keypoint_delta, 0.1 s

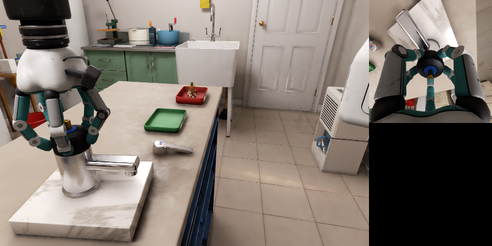R -199 193 360, 0 100 0, -100 0 1, 54, tips 0 -36 146, 34 -11 146, 21 28 146, -20 28 146, -34 -11 146. Base. Camera 333, 0 43 90, 100 1 0

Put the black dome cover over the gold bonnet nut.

R501502500504501499495501499t500500500i500500500m500500500r500501500l500500500
